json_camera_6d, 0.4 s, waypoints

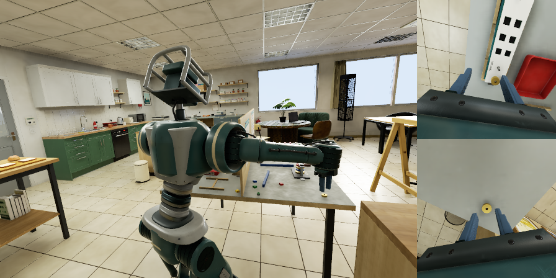R 575 240 910, 7 98 19, 89 -14 43, 38. L -139 151 1407, 7 98 19, 95 -1 -31, 64. Base. Camera 492, -7 -98 -19
{"right": {"position": [0.575, 0.240, 0.910], "rotation": [-0.446, -0.138, 0.884, 0.892, -0.144, 0.428], "gripper": 0.038}, "left": {"position": [-0.139, 0.151, 1.407], "rotation": [0.304, -0.203, 0.931, 0.950, -0.007, -0.312], "gripper": 0.064}, "base": [0.000, 0.000, 0.000]}

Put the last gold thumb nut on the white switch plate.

{"right": {"position": [0.577, 0.274, 0.918], "rotation": [-0.446, -0.138, 0.884, 0.892, -0.144, 0.427], "gripper": 0.038}, "left": {"position": [-0.139, 0.151, 1.407], "rotation": [0.304, -0.203, 0.931, 0.950, -0.008, -0.312], "gripper": 0.064}, "base": [0.000, 0.000, 0.000]}
